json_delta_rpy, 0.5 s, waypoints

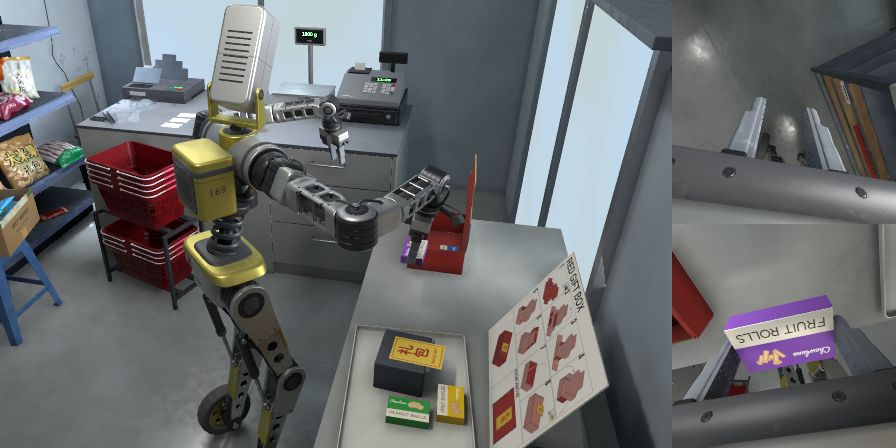R 320 -419 1025, -6 15 -99, -78 -62 -5, 86. L 528 230 1002, 21 3 -98, 9 -100 -1, 36. Base. Camera -565 -1323 1801, 50 71 -49, 82 -57 1

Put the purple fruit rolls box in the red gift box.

{"right": {"position": {"x": 119.5, "y": 85.9, "z": -15.2}, "rotation": {"roll": -0.2, "pitch": 1.0, "yaw": 1.8}, "grip": 0.75}, "left": {"position": {"x": 0.0, "y": 0.1, "z": 0.0}}, "base": {"forward": 0.1, "left": 0.1, "turn_left": 0.0}}
